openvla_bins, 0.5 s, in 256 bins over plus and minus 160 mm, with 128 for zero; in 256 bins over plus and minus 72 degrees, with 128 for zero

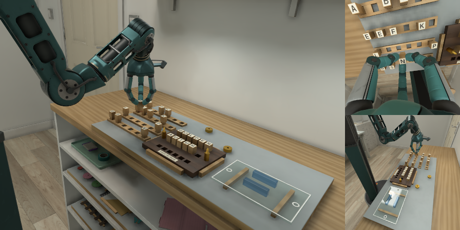R -113 -53 873, -6 93 38, 10 38 -92, 17, tips 0 -17 152, 14 8 152, -14 8 152. Base. Camera 402, 6 -93 -37

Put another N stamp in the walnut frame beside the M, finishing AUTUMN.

184 147 65 128 128 128 3 128 128 128 128 128 128 128 128 128 128 128 128
